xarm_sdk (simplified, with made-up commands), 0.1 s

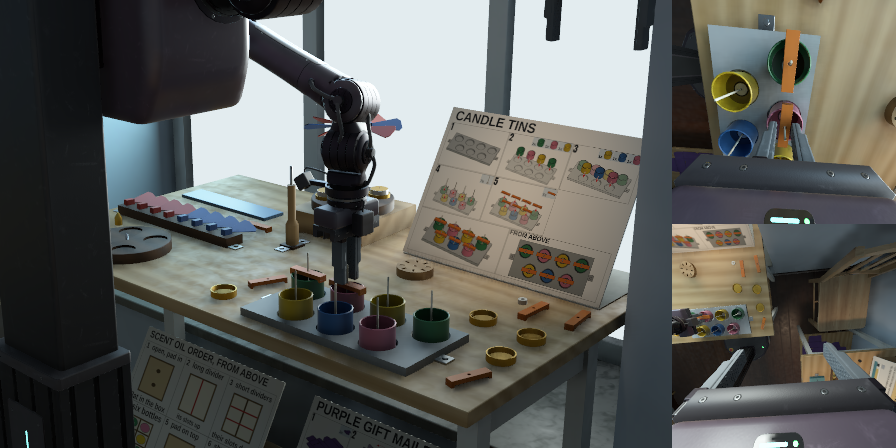R 393 -474 494, 0 0 -100, 0 -100 0, 110. L 397 -59 71, 0 0 -100, 100 0 0, 20. Base. Camera -787 -1080 665, 71 63 -31, 66 -75 0
right.set_servo_cartesian([392.7, -473.5, 494.2, -179.9, 0.1, 0.0])
right.set_gripper_position(850)
left.set_servo_cartesian([397.3, -59.5, 71.3, -179.9, -0.2, 89.8])
left.set_gripper_position(153)
base.move(0.0, 0.0, 0.0)

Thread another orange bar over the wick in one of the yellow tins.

right.set_servo_cartesian([392.9, -473.5, 494.2, -179.9, 0.2, 0.0])
left.set_servo_cartesian([398.3, -59.4, 96.7, -179.9, -0.2, 89.6])
left.set_gripper_position(199)
base.move(-0.1, -0.1, 0.0)
